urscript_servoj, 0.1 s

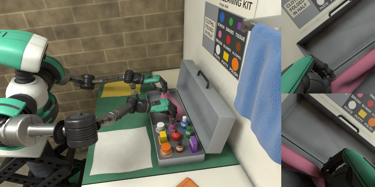R joints 110 20 -115 89 -164 58 -72, 704 -4 67, 56 5 -83, 83 2 56, 0, tips 15 45 122, 26 52 126, 5 55 126, -13 47 122, -27 49 110. L joints 47 39 -31 100 14 -45 38, 701 201 72, 56 -9 -83, -82 7 -56, 0, tips 15 -49 120, 27 -52 125, 3 -54 125, -13 -47 122, -28 -49 109. Torso joints 165. Base. Camera 546 -767 707, 2 84 -55, 99 -8 -10
servoj([1.9117, 0.3520, -2.0100, 1.5483, -2.8608, 1.0154, -1.2646]) # right
rq_move(255) # right
set_thumb([0.015, 0.045, 0.122]) # right
set_index([0.026, 0.052, 0.126]) # right
set_middle([0.005, 0.055, 0.126]) # right
set_ring([-0.013, 0.047, 0.122]) # right
set_little([-0.027, 0.049, 0.110]) # right
servoj([0.8155, 0.6733, -0.5492, 1.7463, 0.2516, -0.7797, 0.6628]) # left
rq_move(255) # left
set_thumb([0.015, -0.049, 0.120]) # left
set_index([0.027, -0.052, 0.125]) # left
set_middle([0.003, -0.054, 0.125]) # left
set_ring([-0.013, -0.047, 0.122]) # left
set_little([-0.028, -0.049, 0.109]) # left
set_torso([0.165])
set_base([0.000, 0.000, 0.0000])

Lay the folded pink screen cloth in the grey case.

servoj([1.9159, 0.3637, -2.0203, 1.5965, -2.8503, 1.0416, -1.2542]) # right
set_thumb([0.019, 0.070, 0.109]) # right
set_index([0.019, 0.035, 0.117]) # right
set_middle([0.005, 0.043, 0.120]) # right
servoj([0.7851, 0.6946, -0.5455, 1.7879, 0.2603, -0.8088, 0.6720]) # left
set_thumb([0.019, -0.070, 0.109]) # left
set_index([0.019, -0.036, 0.117]) # left
set_middle([0.005, -0.045, 0.120]) # left
set_base([0.000, 0.000, 0.0004])
